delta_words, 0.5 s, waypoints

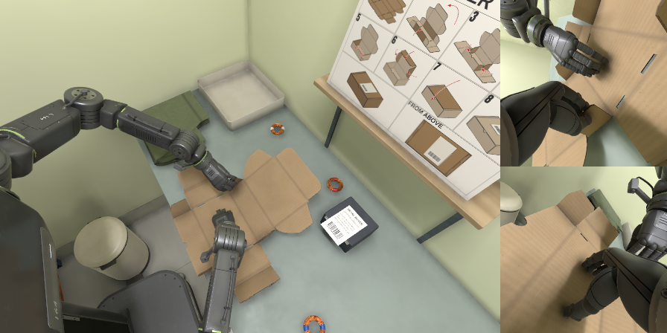R -98 836 304, 12 99 7, -43 -1 90, 71, tips 12 -2 104, 19 82 105, 3 81 105, -10 81 102, -24 82 89. L -92 788 446, 41 87 28, -49 -5 87, 0, tips 13 -36 102, 20 -45 104, 4 -46 104, -10 -46 102, -23 -44 92. Base. Camera 1650, -2 84 55, 100 2 0

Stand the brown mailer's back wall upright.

R right 1 down 8 tipnear 1 tipright 1 open 1t499499500i498498500m500500500r500500500l500500500 L left 17 down 4 near 10 tipaway 8 cw 1 tipright 16t505476487i497514493m500507496r500504498l500500500 B500500500
